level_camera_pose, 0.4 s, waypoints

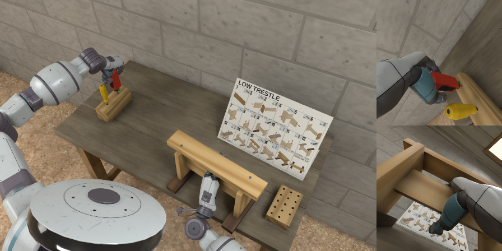R 77 1123 709, 47 19 86, 9 -98 17, 99, tips 21 -1 153, 30 121 154, 6 116 154. L -413 1032 1187, -31 91 27, -58 4 -81, 61, tips 21 -17 153, 30 -98 155, 5 -99 154. Base. Camera 1222, -3 77 64, 100 4 0
R519781427547519586509402517099t500500500i500500500m500500500 L397758547469591527442504419061t500500500i500500500m500500500 B500500500

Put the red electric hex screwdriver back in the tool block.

R517781424547519586509402516097i500495500 L398753546469591527442504419061i500500499m501501499
